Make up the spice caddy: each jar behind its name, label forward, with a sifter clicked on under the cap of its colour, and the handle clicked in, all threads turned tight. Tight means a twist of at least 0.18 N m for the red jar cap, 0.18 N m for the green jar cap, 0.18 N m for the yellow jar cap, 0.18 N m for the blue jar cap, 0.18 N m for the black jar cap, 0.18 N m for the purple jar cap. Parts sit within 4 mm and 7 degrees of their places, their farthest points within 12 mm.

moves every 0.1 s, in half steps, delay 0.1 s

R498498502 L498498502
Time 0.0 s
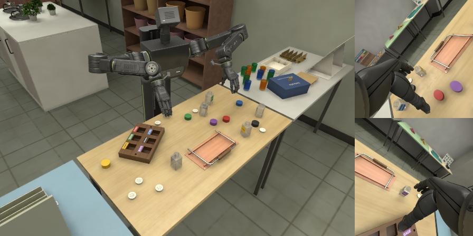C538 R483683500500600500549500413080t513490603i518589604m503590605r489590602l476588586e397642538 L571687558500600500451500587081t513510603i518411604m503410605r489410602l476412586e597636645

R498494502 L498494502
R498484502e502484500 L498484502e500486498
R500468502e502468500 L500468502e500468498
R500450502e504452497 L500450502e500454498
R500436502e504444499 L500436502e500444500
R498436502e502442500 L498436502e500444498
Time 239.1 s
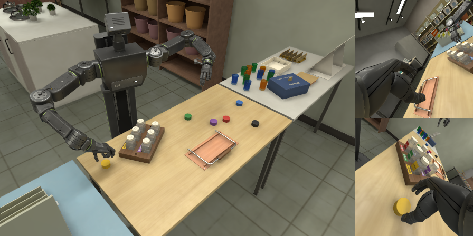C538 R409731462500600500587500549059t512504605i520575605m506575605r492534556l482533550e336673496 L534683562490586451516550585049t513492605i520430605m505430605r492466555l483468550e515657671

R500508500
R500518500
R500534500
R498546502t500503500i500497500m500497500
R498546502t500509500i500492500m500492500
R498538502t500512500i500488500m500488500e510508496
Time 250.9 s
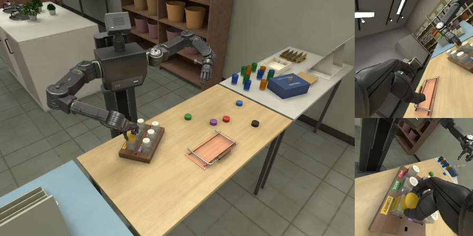C538 R438719487499600500560500580036t513515604i520563605m505564605r492534552l483533547e358660489 L535683562490586451516550585049t513492605i520430605m505430605r492466555l483468550e515656671

R498500500500604498500t501519496i499491499m500490498r500500498l500500498e432470520
R498500500500606498500t501515497i499493499m500492498r500500498l500500498
R498500500500606498500t500513498i499494500m500493499r500500498
R498500500500604498500t500510499i500496500m500494499r500500498l500500498e465454520
R498500500502604498500i500495499m500493498r500501498l500501499e476472514
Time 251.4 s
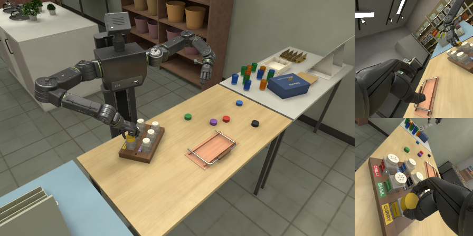C538 R438719487499600499598501520038t513514605i520564606m505565605r492533549l482533545e347652493 L534683562490586451516550585049t513492605i520430605m505430605r492466555l483468550e515657671

R498500500502604498500t501515498i499493499m500491498l500501499e487484508
R498500500502606498500t501518497i499492499m500490498
R498498498500606498500t501520496i499491499m500489498r500501499l500501499
R498498498497608496500i499491498
R498498498498608498500t502518496i499492498m500489497
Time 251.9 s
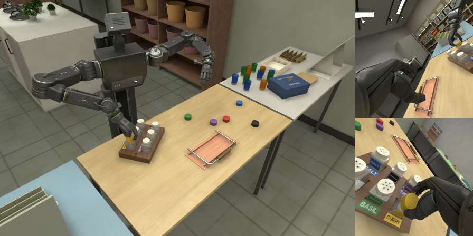C538 R438719487499600501583501444037t512514605i521563605m505565605r492535548l482534543e346651494 L535683562490586451516550585049t513492605i520430605m505430605r492466555l483468550e515657671

R498498498498608498500t502516497m500491498r499501499l500501500e566498483
R498500498498608498500t502515497i499493499e584484483
R498500498498608500500t502516497m499490498e604458490
R498500500498608500500e622432503
R498498500498606502500t502518496i498492498e631416518
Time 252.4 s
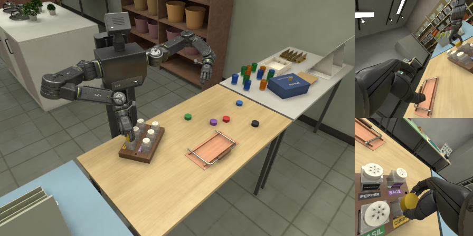C538 R438719487501600501531501405037t513514605i521563605m505564605r491536547l482535543e362646491 L535683562490586451516550585049t513492605i520430605m505430605r492466555l483468550e515657671

R496498501498594502500m500489497e621418528
R496498501498576502500e601430533
R494498501498550502500t501520496i499490499
Rt501523495i499489499m500488497
R496498501t501517497i499492499m500490498
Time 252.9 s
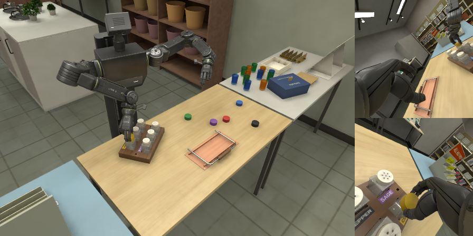C538 R437719487500600500483500402037t513514605i520563605m505564605r491536547l482535543e379634496 L535683562490586451516550585049t513492605i520430605m505430605r492466555l483468550e515657671

Rt501516497m500491498
Rt501515497i499494499
Rt501514498m500492498
Rt500507499i500497499m500496499e505494503
Rt500501500i500499500m500499500e507488507
Rt500499500i500501500m500501500
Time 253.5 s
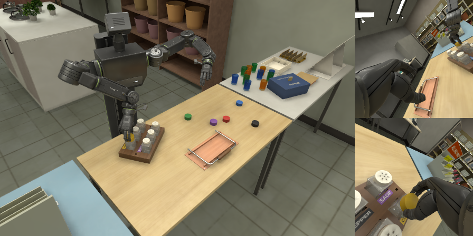C538 R437719487499600500482500402039t513513605i520564605m505565605r491536547l482535543e380633497 L535683562490586451516550585049t513492605i520430605m505430605r492466555l483468550e515657671

Rt500499500i500502500m500502500
Rt500498500i500502500m500502500
Rt500498500i500503500m500503500
Rt500494500i500507500m500506500r500500502l500499502
Rt500495500r500499503
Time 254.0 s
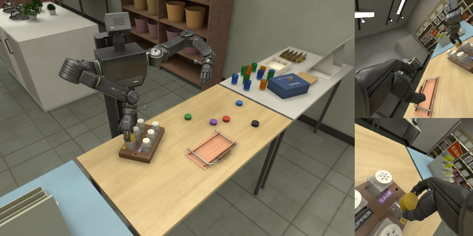C538 R437719487499600500482500402047t513509605i520568605m505569606r491536547l482535543e381632497 L535683562490586451516550585049t513492605i520430605m505430605r492466555l483468550e515657671

Rr500498506l501498505
Rt500499500l500499503
Rr500500503l500500503e505494503
Rr500500502l500500501
R498498500500490498500l501500501e501486508
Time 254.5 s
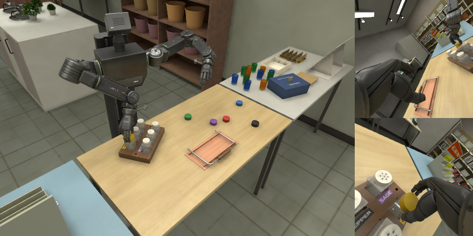C538 R437719487499600500482500402054t513506605i520572605m505572605r491534553l481533548e381632498 L535683562490586451516550585049t513492605i520430605m505430605r492466555l483468550e515657671

R498498500500474498500r500500502l501500501
R498498500500450500500
R496500501500426500500l500500501e426518484
R498500500500408500500e394550472
R498500500500398500500e368582466
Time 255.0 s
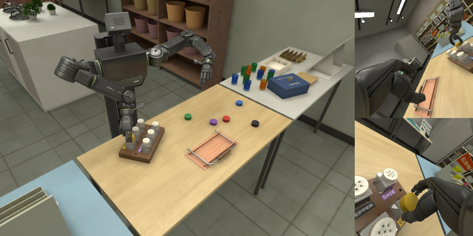C538 R438719487499600500518500402054t513506605i520572605m505572605r491534555l482533550e372633496 L535683562490586451516550585049t513492605i520430605m505430605r492466555l483468550e515657671

R498498500500396498500e363598473
R496498499500396498500
R496498499500396498500e399564501
R498498500500394498500e420544508
R498498500500394498500e434544507
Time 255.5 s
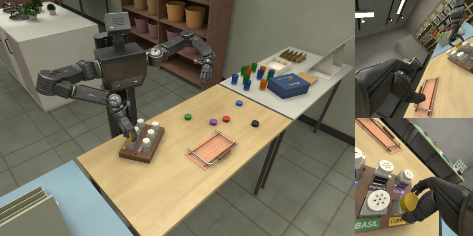C538 R438719487498600500578502438054t513506605i520572605m505572605r491534555l482533550e350647494 L534683562490586451516550585049t513492605i520430605m505430605r492466555l483468550e515657671

R498498500499394496500
R500496498499394496500
R500496498501394496500
R502496500501394496500
R502496500501394496500
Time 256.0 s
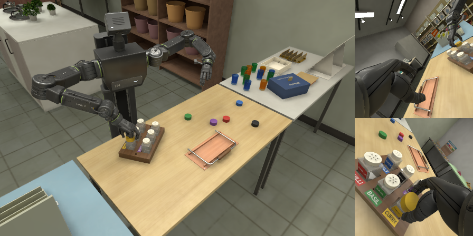C538 R437719487498600500600502506054t513506605i520572605m505572605r491534555l482533550e345653494 L534683562490586451516550585049t513492605i520430605m505430605r492466555l483468550e515657671

R500498502501392496500
R499498504501392496500
R499498504502392498500e562530481
R499498504502392498500e578516480
R501496504500402498500t500504500i500495500m500494500
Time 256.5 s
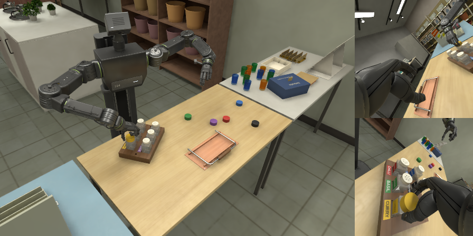C538 R438719487500600500570500572054t513506605i520572605m505572605r491534555l482533550e354662490 L534683562490587451516550585049t513492605i520430605m505430605r492466555l483468550e515657671

R499496504500416498500t500510500m500490500e573500487
R498498502500438500500t500510500i500495500m500495500
R496500501500464500500t499499500i500495500m500495500
R498500500i500495500m500499499
Rt500507499i499497500m500495499
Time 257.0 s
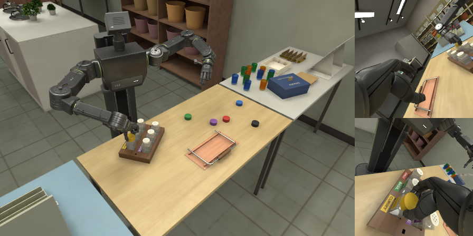C538 R438719487500600500535500594042t513510605i520564605m505564605r491534555l482533550e364662488 L535683562490586451516550585049t513492605i520430605m505430605r492466555l483468550e515656671

R498500502500508500500t501527494i499490498m500489496r500500498l501500499e500494500
R498498500500526500500t504541486i498483496m499482494l501500498e482490503
R498498500500548500500t504541484i498480494m499480492r500500497
R498498500500572500500t504538485i498479494m500479492l500500498
R498498500500588500500t503533489i498482496m500481494r500500498l500500498e433484514
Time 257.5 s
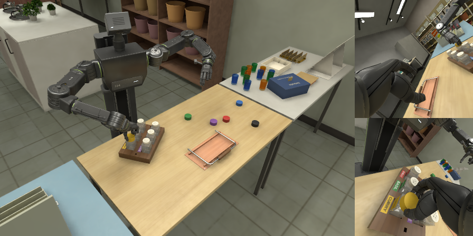C538 R438719487500600500554500584036t513514604i520563605m505563605r491534553l482533548e359660489 L535683562490586451516550585049t513492605i520430605m505430605r492466555l483468550e515657671

R498498500500596498500t502527492i498486497m500486496r500500498
R496500501500598498500t502520496i498490499m500489498r500500498l500500498
R498500500500600498500t501515497i499493499m501492498r500500498e449456521
R498502500500600500500t501511498i499495499m500494498r500500498l500501498
R498504500500600500500t501508499i499496499m500495499r500501498e477446518
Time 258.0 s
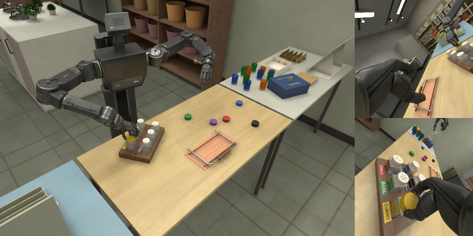C538 R438720487499600499595501532038t512513604i520563605m505563605r492534550l482534545e348653493 L534683562490586451516550585049t513492605i520430605m505430605r492466555l483468550e515657671

R496506503502600498500t501508499i499497499e482468513
R496508503502600498500t501513498i499494499m500493499r500501499e483502505
R496508503502600498500t502521496i499490498m500489497e489524498
R498510500500602498500t505531491i498485497m500484495
R498510498498596498500t506532491i498484497m500482495r500501499
